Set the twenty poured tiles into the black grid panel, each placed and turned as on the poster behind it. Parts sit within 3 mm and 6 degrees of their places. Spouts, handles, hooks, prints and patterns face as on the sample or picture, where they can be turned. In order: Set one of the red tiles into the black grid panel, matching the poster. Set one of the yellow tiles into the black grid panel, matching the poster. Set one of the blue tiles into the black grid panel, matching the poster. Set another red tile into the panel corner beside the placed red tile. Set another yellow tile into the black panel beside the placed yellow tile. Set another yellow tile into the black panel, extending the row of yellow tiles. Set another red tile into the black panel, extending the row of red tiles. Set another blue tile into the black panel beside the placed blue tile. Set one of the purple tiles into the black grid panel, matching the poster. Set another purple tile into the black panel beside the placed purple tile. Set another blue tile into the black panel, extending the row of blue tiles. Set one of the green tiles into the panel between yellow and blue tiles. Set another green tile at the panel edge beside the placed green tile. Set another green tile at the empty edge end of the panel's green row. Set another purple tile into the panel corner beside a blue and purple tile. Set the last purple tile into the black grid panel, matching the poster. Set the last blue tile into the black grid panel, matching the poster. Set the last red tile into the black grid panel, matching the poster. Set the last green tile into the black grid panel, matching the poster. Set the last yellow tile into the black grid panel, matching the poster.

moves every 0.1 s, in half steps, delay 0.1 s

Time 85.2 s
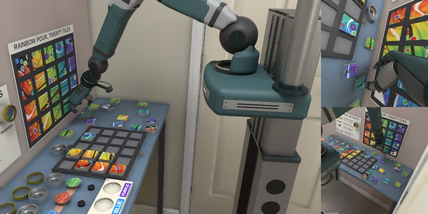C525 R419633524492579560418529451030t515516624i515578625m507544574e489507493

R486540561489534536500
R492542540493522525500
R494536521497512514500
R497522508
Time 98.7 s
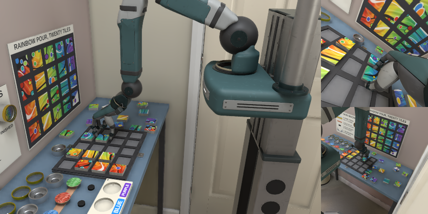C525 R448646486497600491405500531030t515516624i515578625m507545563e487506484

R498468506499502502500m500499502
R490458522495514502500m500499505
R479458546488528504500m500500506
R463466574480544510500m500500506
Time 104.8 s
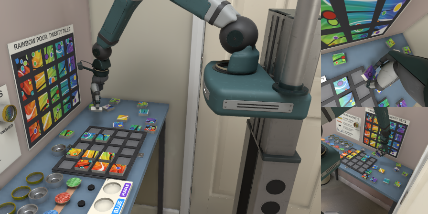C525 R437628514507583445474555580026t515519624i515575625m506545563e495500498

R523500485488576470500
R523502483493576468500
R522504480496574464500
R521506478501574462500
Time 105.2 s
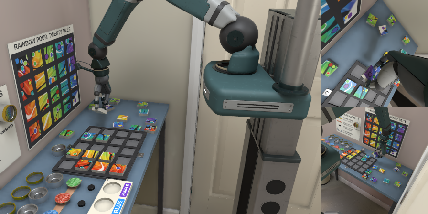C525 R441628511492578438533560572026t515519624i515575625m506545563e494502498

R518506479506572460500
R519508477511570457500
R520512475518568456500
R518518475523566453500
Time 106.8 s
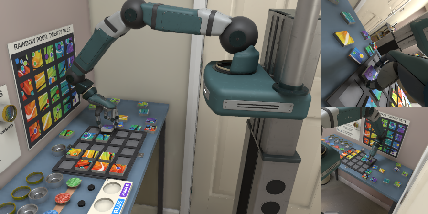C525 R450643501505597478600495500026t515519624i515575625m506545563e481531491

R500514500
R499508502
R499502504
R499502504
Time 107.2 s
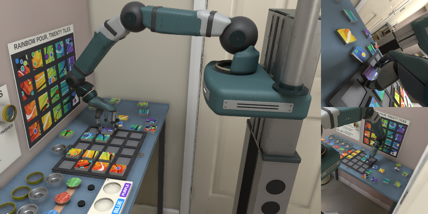C525 R450646501505597478600495500026t515519624i515575625m506545563e481534491

R499502504499500502500
R499502502502500507500
R502504501503500510500
hold
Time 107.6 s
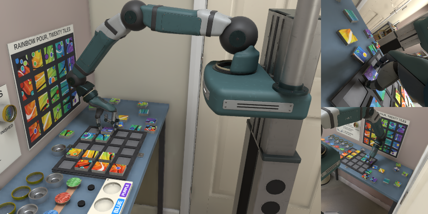C525 R449646502501598478600498499025t514519624i515575625m506545563e481533492

hold
R500500500500500500500
hold
hold
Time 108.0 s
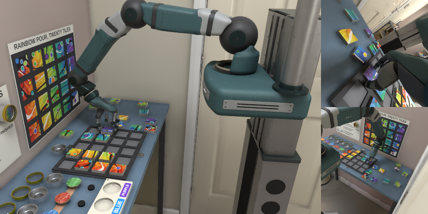C525 R450646502500598479600500499026t514519624i515574625m506545563e481531492

Rt502508499i501493499
R500498500t500503500i500498500
Rt500499500i500501500
Rt500497500i500503500
Rt500496500i500503500
Rt500497500
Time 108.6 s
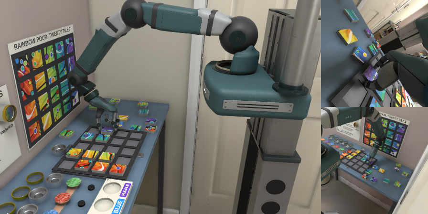C525 R450646502500598479600500499028t514517624i515576625m506545563e481531492

Rm500499503
R500490500i500501500m500499506
R500476500
R505468508496496501500m500500506
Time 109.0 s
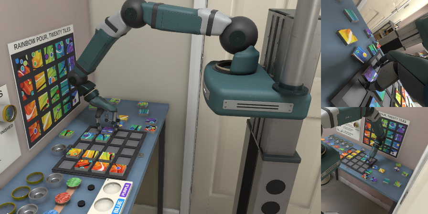C525 R450645502500598479600500499031t514514625i515578625m506544565e481530492

R511468523485492499500t501500500m500500506
R516478544474484497500
R522490563461480496500m500500503
R523504566457480495500
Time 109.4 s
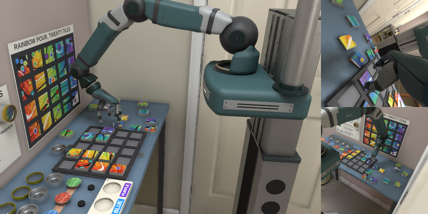C525 R452639506502595469600500506032t515514625i515579625m506543573e483527496

R522516557460482494500m500500501
R515524540468488495500
R508528524478492496500
R504522512488496498500
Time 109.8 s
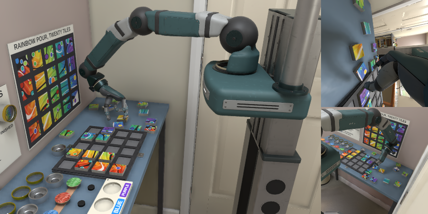C525 R457641518511581443598500519032t515514625i515579625m506543574e486541507

hold
hold
R501502498
R500512500
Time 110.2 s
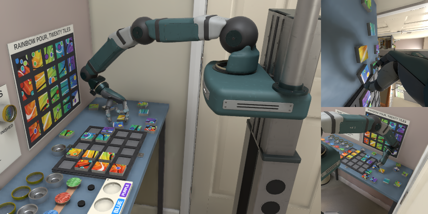C525 R457643519513578439598500520032t515514625i515579625m506543574e487548508

R500522500
R501526498
R500522500
R500512500
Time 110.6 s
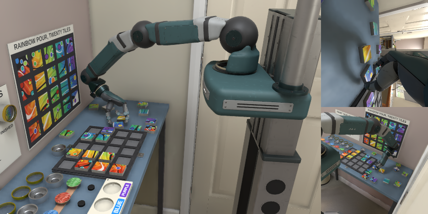C525 R457647519513578439598500520032t515514625i515579625m506543574e487552508

hold
hold
Rt500505500i500495500
hold
Rt500505500i500495500
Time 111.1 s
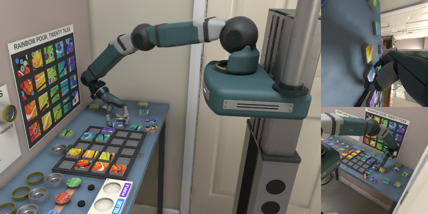C525 R457649519513578439598500520031t515515625i515578625m506543574e487554508

Rt500501500i500499500
Rt500503500i500496500
Rt500507499i501492499m500500497
R500500500502502501500t500511498i501489498
R501500498514508503500m500500497
R502498494528516504500t501512498i501489498m500500497
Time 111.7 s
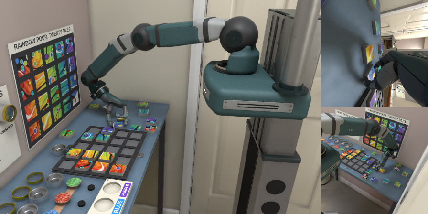C525 R457649519512579440598500520025t515518625i515574625m506543572e487553508

R505496493539528504500m500500497
R503494491545536504500m500500497
R502496490547540500500m500500497
R501496492544542497500
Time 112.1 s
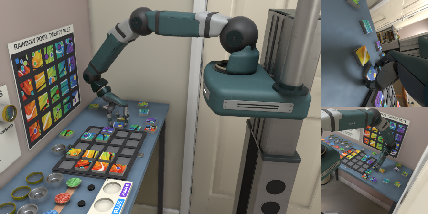C525 R458649518501592462600500501025t515519624i515574625m506543569e486537506

R501498492536538496500m500500497
R500496494527530495500
R499484497514518497500m500500497
R500468500504504499500
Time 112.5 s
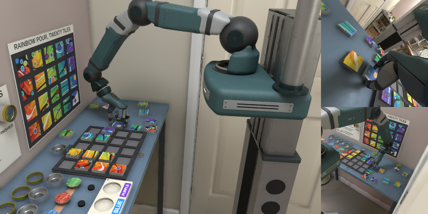C525 R458648518497599489596500474025t515519624i515574625m506544565e485530503

R503454499495490507500
R506446496489478517500m500501499
R508452495483462530500
R512462491479446539500
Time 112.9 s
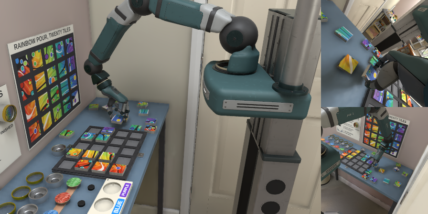C525 R458639517491599487597506479025t515519624i515574625m506544563e488519502

R512470491480436544500
R510478491484432543500
R509484488489430541500
R507488488494428540500
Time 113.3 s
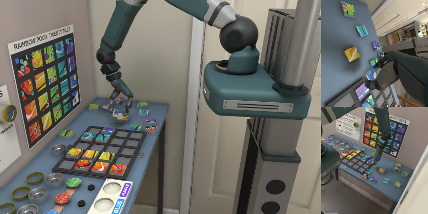C525 R460632514471588462588540525025t515519624i515574625m506544563e497499501

R505492487497426537500
R505494487502426535500
R503496486507424532500
R503496486510424531500
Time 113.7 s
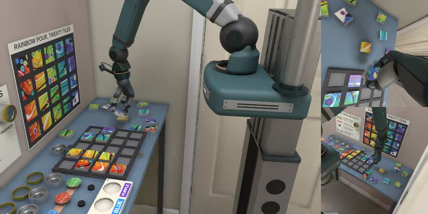C525 R461630511473581448555558560025t515519624i515574625m506544563e500493500

R501496485515424529500
R502498484518424526500
R502500484522424523500
R501502481526424522500
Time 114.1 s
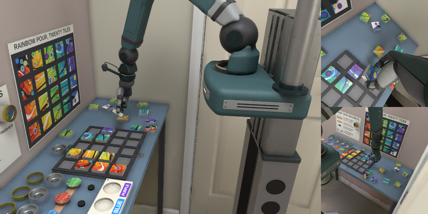C525 R462630508487582444499556583025t515519624i515574625m506544563e503489498

R501504479529424521500
R502504477532426518500
R502508477534428517500
R503510475538428518500
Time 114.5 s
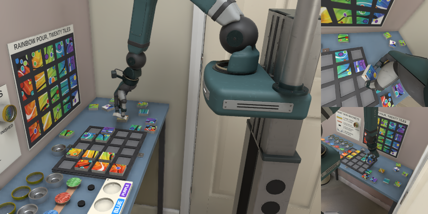C525 R463630504502592460445534576025t515519624i515574625m506544563e503488495

R505514474541430517500
R505520474541434515500
R504526476540442512500
R505530481535450510500
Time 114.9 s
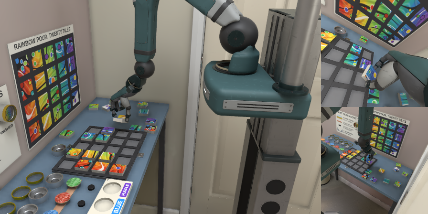C525 R464634501504600492410507543025t515519624i515574625m506544563e498492493

R504534484525466507500
R503534491515480505500
R501522496508490503500
hold
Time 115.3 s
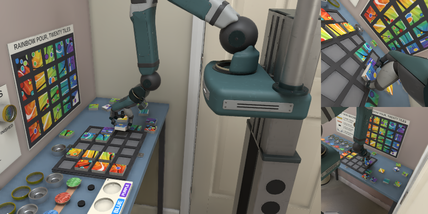C525 R464641498498599512402496517025t515519624i515574625m506544563e492501492

hold
hold
R498508499497502501500
R496518499497504501500
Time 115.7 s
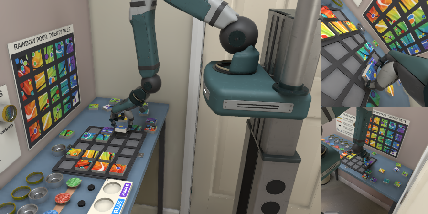C525 R464642498497599513401495516025t515519624i515574625m506544563e491503492

R496518499
R500512500
R502506501
R503504503500502500500
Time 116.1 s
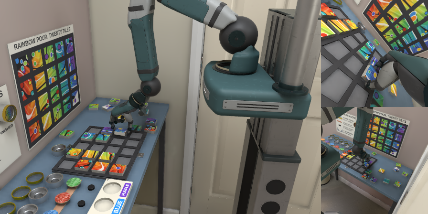C525 R464645498497599512402495517025t515519624i515574625m506544563e489506492

R503504503
R503504503499502497500
R501502503498500493500
R500504500497500490500
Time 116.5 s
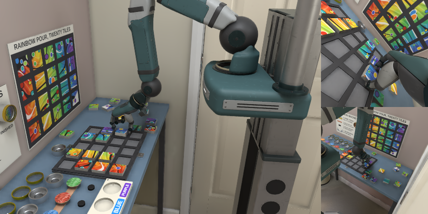C525 R465646499498599511402496518025t515519624i515574625m506544563e490506493

R498502499
hold
hold
R500500500t501506499i501495499
Rt500501500i500500501
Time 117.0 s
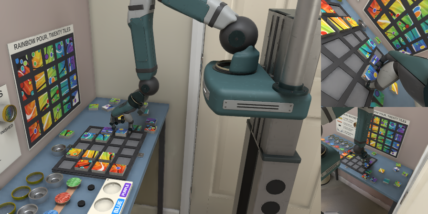C525 R465646499502599510402500518025t515519624i515574625m506544563e490505493

R500498500t500498500i500502500
Rt500496500i500503500
R500500500t500497500
hold
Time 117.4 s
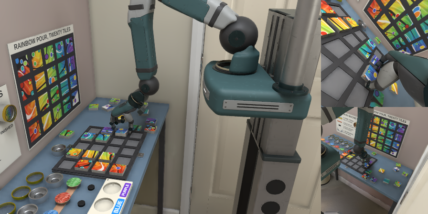C525 R465646499502599510402500518028t515517624i515576625m506544563e490505493

R500498500m500499505
R500486500m500499507
R501470503m500498507
R507458517503502499500m500500506
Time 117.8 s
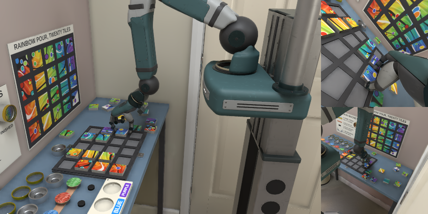C525 R465645499502599510402500518030t515515624i515578625m506543567e491504492

R514454539504504499500i500501500m500500504
R522460570510506497500m500501503
R531470596514508497500
R537482614516510497500
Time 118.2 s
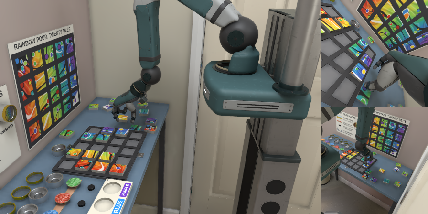C525 R467636507503599514402500521030t515515624i515578625m506543573e498495496

R539492621517510495500m500500501
R539504622517510493500
R538516618518508496500
R535526604517508495500
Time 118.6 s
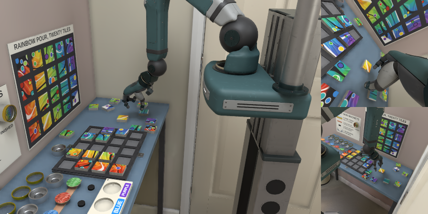C525 R476634535508596527404500529031t515515624i515578625m506543574e507495513

R531534586514506497500
R521538559510504497500
R514538533505502498500
R507522515
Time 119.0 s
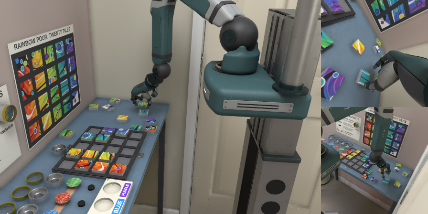C525 R481640550512593534405500533031t515515624i515578625m506543574e509502521

R502506505
hold
hold
R500514500t500498500i500502500
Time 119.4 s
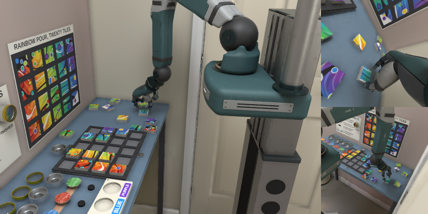C525 R482643552512593535406500533031t515515624i515578625m506543574e509505523

R500526500
R498526499i500502500
R498520499502498501500
R500512500
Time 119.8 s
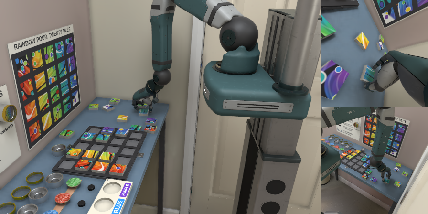C525 R482647552512593535406500533033t515514624i515580625m506543574e507509524

R500504500500500500500
hold
hold
Rt500506500i500495500
hold
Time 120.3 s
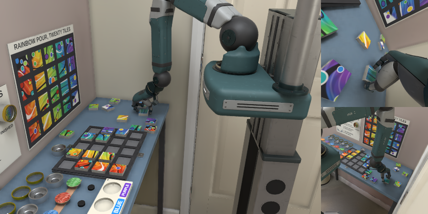C525 R482649552512593535405500532033t515513624i515580625m506543574e507510525

Ri500495500
Rt500500499i500499500
Rt500504500i500495500m500500499
Rt501508499i501491499m500500497
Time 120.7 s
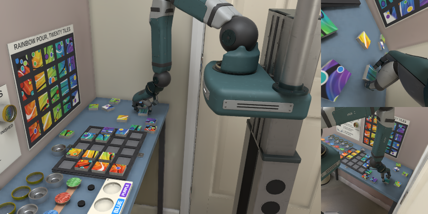C525 R482649552512593535405500532028t515517624i515577625m506543574e507510525

R500500500497502501500t501511499i501490499
R501498503490514505500m500500497
R501498504480528510500t500511498i501489498m500500497
R502498507471542515500m500500497
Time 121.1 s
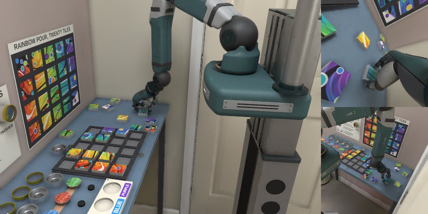C525 R482649552512594532407500536026t515518624i515576625m506543571e507510525

R504498508465552519500m500500497
R504500508466556524500m500500497
R504500506471558528500
R507500505474558531500m500500497
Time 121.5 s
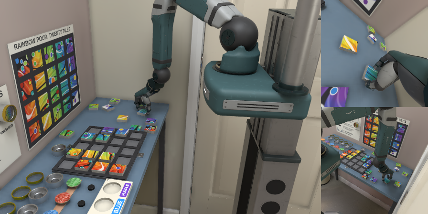C525 R482649552505600505426500567025t515519624i515575625m506544568e510508526

R509500505478556532500
R508502503483548530500
R506500500489536526500m500501498
R504484501495520515500
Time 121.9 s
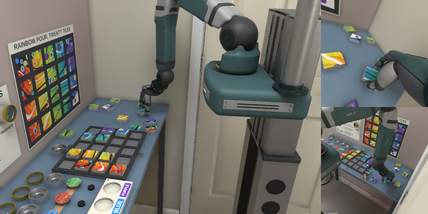C525 R483648553480598491459500591025t515519624i515575625m506544565e512510529

R500466500499504504500
R496454492501488492500
R492448482502474482500
R484450469505456470500
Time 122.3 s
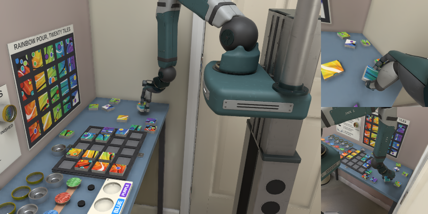C525 R483642552476597490464500593025t515519624i515575625m506545563e513504527

R477458458505440462500
R475468451505432457500
R476476449505426457500
R476482449505424462500
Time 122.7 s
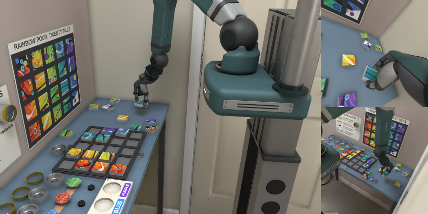C525 R480633544506599491431511572025t515519624i515575625m506545563e514492517

R475488446505424463500
R477490445502422465500
R479492446502422467500
R481494446501422468500
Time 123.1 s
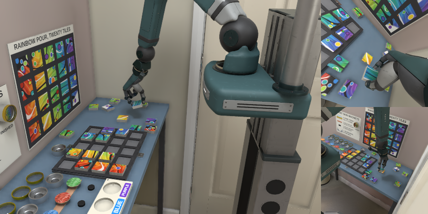C525 R477630534535593507409533524025t515519624i515575625m506545563e510489508

R482496444498420470500
R484498443498420471500
R486500446496420475500
R489500447494420475500
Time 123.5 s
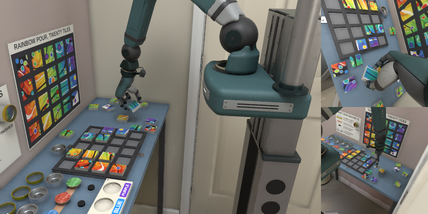C525 R473629523544584531420553470025t515519624i515575625m506545563e505489500

R491500450492420476500
R491500450491420478500
R491502450489420477500
R492504452485420477500
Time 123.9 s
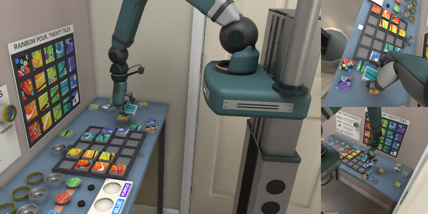C525 R470629511530579553469561427025t515519624i515575625m506545563e498492491

R493504455483420477500
R493506455480420478500
R490506456478420479500
R490508456476422478500
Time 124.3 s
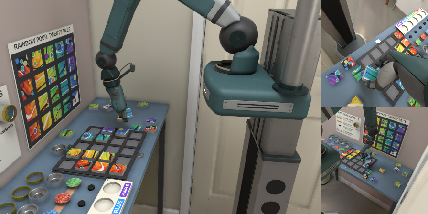C525 R468629502513582555521552417025t515519624i515575625m506545563e494495486

R490510458471424479500
R490516458470426478500
R489520460468428478500
R488526464467436480500t502510499
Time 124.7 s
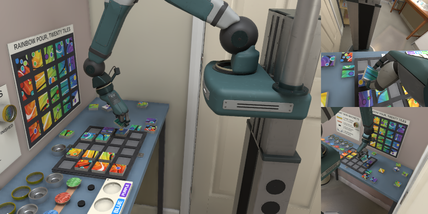C525 R465632492499592540571529436025t515519624i515575625m506545563e489502480

R488532468470446483500
R491536478479464488500
R496534488488478493500
R498522495492490497500
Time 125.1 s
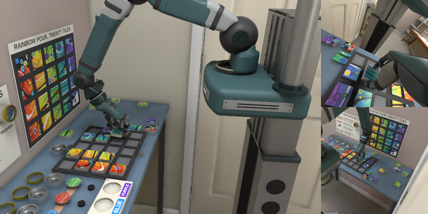C525 R463639484499598519594507466025t516519624i515575625m506545563e483512476

hold
hold
hold
R499508502502502501500
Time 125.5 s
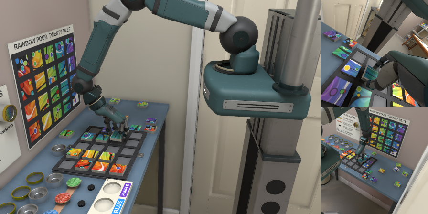C525 R462642483500599516595505470025t516519624i515575625m506545563e482515475

R497516503
R497518501503502499500t499510498
R498514499
R501508498500500500500
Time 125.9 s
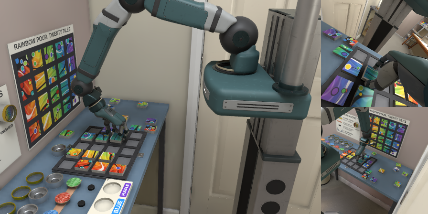C525 R462645483500599517595505469025t516519624i515575625m506545563e481518476

R503502497
R503502497500498500500
R501502496499498497500
R499502497500500494500
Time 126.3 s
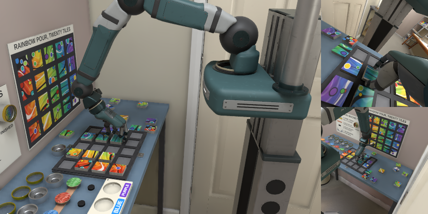C525 R462646483500599517595505469025t515519624i515575625m506545563e481518475

R498504499499500491500
hold
hold
hold
